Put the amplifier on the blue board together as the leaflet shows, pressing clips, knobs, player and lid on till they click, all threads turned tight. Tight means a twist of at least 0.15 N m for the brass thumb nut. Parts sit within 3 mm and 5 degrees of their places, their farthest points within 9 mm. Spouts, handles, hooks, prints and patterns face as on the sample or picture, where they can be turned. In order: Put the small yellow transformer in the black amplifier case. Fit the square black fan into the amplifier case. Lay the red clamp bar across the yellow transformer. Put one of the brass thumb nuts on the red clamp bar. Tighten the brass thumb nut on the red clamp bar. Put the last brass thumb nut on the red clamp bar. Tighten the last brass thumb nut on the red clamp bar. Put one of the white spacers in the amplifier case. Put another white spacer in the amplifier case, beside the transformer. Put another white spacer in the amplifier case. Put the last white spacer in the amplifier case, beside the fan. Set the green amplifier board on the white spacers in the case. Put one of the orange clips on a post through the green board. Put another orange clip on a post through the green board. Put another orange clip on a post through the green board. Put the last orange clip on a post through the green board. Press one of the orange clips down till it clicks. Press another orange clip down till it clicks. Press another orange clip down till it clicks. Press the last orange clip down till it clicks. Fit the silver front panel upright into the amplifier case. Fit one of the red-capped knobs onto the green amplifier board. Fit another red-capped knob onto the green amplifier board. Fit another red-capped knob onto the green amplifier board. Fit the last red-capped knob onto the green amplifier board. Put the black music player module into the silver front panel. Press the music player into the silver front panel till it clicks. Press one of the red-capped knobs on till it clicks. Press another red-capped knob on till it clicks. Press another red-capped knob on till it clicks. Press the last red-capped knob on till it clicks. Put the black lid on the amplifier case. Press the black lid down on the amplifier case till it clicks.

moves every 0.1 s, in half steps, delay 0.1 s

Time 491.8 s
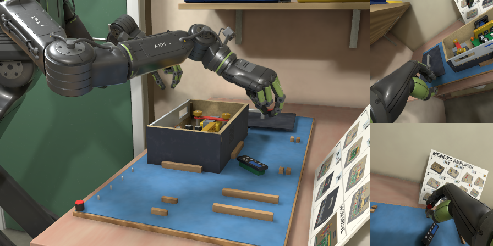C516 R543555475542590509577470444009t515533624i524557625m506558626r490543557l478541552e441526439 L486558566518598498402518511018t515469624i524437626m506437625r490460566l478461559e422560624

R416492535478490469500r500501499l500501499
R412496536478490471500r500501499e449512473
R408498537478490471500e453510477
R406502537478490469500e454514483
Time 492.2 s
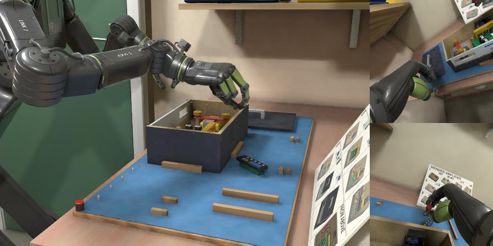C516 R525553482561579499571444456009t515533624i524557625m506557626r490543556l478542551e430528433 L486558566518598498402518511018t515469624i524437626m506437625r490460566l478461559e423560624

R406504537478490469500
R406504537478490471500
R406504537478490471500
R406506537478492469500
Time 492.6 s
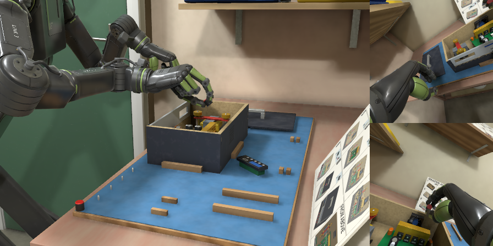C516 R505553489578562493558424472009t515533624i524557625m506557626r490543556l478542551e420533431 L486558566518598498402518511018t515469624i524437626m506437625r490460566l478461559e423560624

R406508537478492469500e465524505
R408510535476490470500e469520506
R412510534476490468500e469522506
R417516533476490468500e470526510
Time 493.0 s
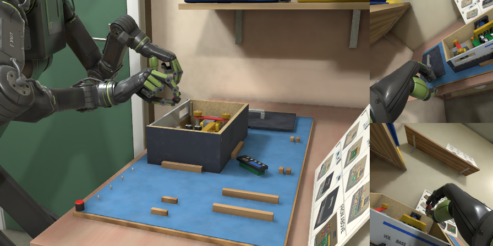C516 R486554496591541490540409489009t515533624i524557625m506557626r490543556l478542551e413538432 L486558566518598498402518511018t515469624i524437626m506437625r490460566l478461559e423559624

R419520531476490468500e474526512
R425528528478492471500e478526515
R434536525478492471500
R451552521480490473500
